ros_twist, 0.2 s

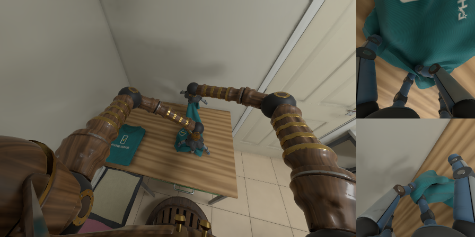R 915 32 1025, 65 -1 -76, -73 27 -62, 1, tips 0 -12 182, 116 0 177, 0 9 183, -115 0 177. L 559 -22 801, 0 0 -100, 100 -9 0, 0, tips 0 10 178, 117 0 176, 0 -10 181, -123 0 174. Base. Head 11 49. Camera 116 14 1674, 64 12 -76, 18 -98 0

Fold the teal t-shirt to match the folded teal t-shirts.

right_twist: {linear: {x: 0.000, y: 0.000, z: 0.000}, angular: {x: 0.00, y: 0.00, z: 0.00}}
right_gripper: {position: 0.000}
right_thumb: {thumb_x: 0.000, thumb_y: 0.000, thumb_z: 0.000}
right_index: {index_x: 0.000, index_y: 0.000, index_z: 0.000}
right_middle: {middle_x: 0.000, middle_y: 0.000, middle_z: 0.000}
right_ring: {ring_x: 0.000, ring_y: 0.000, ring_z: 0.000}
left_twist: {linear: {x: 0.000, y: 0.000, z: 0.000}, angular: {x: 0.00, y: 0.00, z: 0.00}}
left_gripper: {position: 0.000}
left_thumb: {thumb_x: 0.000, thumb_y: 0.000, thumb_z: 0.000}
left_index: {index_x: 0.000, index_y: 0.000, index_z: 0.000}
left_middle: {middle_x: 0.000, middle_y: 0.000, middle_z: 0.000}
left_ring: {ring_x: 0.014, ring_y: 0.000, ring_z: 0.007}
cmd_vel: {linear: {x: 0.000, y: 0.000}, angular: {z: 0.00}}
head: {pan: 0.00, tilt: 0.00}
